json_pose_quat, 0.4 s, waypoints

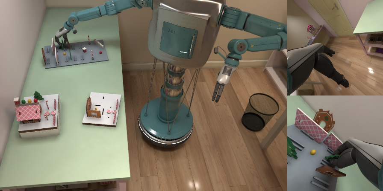R 157 -812 48, -1 -1 -100, 55 -83 0, 1, tips 15 40 124, 21 55 125, 4 56 125. L 412 294 313, 0 0 -100, -100 0 0, 96, tips 15 12 123, 21 -106 124, 4 -106 125. Base. Camera 1337 255 1162, -64 -23 -73, -39 92 6
{"right": {"position": [0.157, -0.812, 0.048], "rotation": [0.002, 0.957, 0.289, -0.004], "gripper": 0.001, "thumb": [0.015, 0.040, 0.124], "index": [0.021, 0.055, 0.125], "middle": [0.004, 0.056, 0.125]}, "left": {"position": [0.412, 0.294, 0.313], "rotation": [0.000, 0.707, -0.708, 0.001], "gripper": 0.096, "thumb": [0.015, 0.012, 0.123], "index": [0.021, -0.106, 0.124], "middle": [0.004, -0.106, 0.125]}, "base": [0.000, 0.000, 0.000]}

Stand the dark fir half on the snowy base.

{"right": {"position": [0.159, -0.807, 0.120], "rotation": [0.002, 0.958, 0.286, -0.004], "gripper": 0.000, "thumb": [0.016, 0.051, 0.119], "index": [0.020, 0.048, 0.122], "middle": [0.004, 0.052, 0.123]}}
